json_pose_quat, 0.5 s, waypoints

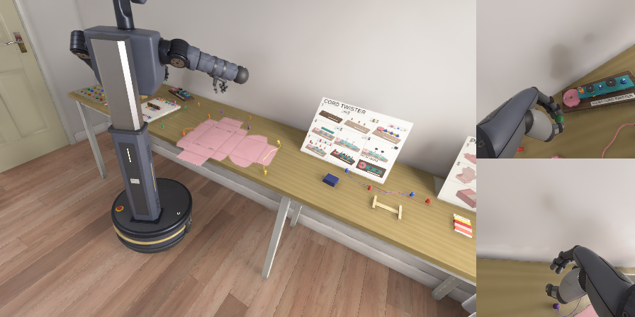R 454 -392 120, 0 0 -100, 50 -87 0, 28, tips 15 26 125, 24 68 125, 6 68 125, -10 40 66, -21 39 60. L 596 25 120, 0 0 -100, -91 41 0, 11, tips 16 -33 125, 24 -58 126, 6 -59 125, -10 -41 59, -22 -40 54. Base. Camera -1143 -526 723, 81 -2 -59, 3 -100 8
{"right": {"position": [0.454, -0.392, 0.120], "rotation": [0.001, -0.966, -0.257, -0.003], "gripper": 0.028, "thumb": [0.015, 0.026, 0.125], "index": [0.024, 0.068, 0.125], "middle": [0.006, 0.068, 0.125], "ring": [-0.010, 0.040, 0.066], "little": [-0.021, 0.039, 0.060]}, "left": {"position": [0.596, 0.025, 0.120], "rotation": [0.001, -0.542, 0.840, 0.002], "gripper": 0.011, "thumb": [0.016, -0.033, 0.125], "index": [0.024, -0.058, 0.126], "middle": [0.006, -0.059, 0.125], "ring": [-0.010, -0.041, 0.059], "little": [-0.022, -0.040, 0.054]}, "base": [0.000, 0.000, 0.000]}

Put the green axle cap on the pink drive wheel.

{"right": {"position": [0.380, -0.517, 0.104], "rotation": [0.001, -0.990, -0.141, 0.000], "index": [0.023, 0.069, 0.126]}, "left": {"position": [0.637, -0.020, 0.101], "rotation": [0.002, -0.500, 0.866, -0.001], "gripper": 0.000, "thumb": [0.016, -0.040, 0.123], "index": [0.023, -0.053, 0.125], "middle": [0.006, -0.057, 0.125], "little": [-0.021, -0.040, 0.054]}, "base": [0.000, 0.000, 0.001]}
